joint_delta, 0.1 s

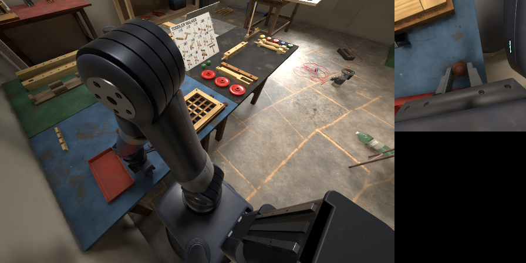R joints -22 21 126 0 34 -70, 302 97 36, -1 0 -100, -100 -3 1, 33. Torso joints 410. Base. Head -46 56. Camera -10 102 664, 39 -41 -83, -72 -69 0

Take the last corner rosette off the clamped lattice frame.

R499534507500455500487 B500500500
